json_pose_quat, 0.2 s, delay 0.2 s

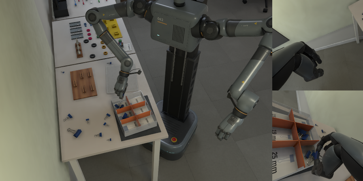R 385 -187 85, 5 -4 -100, 99 14 4, 11, tips 17 27 108, 25 64 109, 6 45 65, -13 42 58. L 462 470 261, -1 -1 -100, -96 28 0, 15, tips 17 -31 123, 25 -63 125, 6 -63 125, -13 -41 67. Base. Camera 1275 521 1383, -56 -37 -74, -53 85 -3
{"right": {"position": [0.385, -0.187, 0.085], "rotation": [0.031, 0.655, 0.755, 0.000], "gripper": 0.011, "thumb": [0.017, 0.027, 0.108], "index": [0.025, 0.064, 0.109], "middle": [0.006, 0.045, 0.065], "ring": [-0.013, 0.042, 0.058]}, "left": {"position": [0.462, 0.470, 0.261], "rotation": [0.007, 0.600, -0.800, 0.002], "gripper": 0.015, "thumb": [0.017, -0.031, 0.123], "index": [0.025, -0.063, 0.125], "middle": [0.006, -0.063, 0.125], "ring": [-0.013, -0.041, 0.067]}, "base": [0.000, 0.000, 0.000]}

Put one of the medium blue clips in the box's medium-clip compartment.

{"right": {"position": [0.343, -0.121, 0.075], "rotation": [0.050, 0.745, 0.665, -0.006], "gripper": 0.007, "thumb": [0.017, 0.028, 0.107], "index": [0.025, 0.060, 0.107]}}
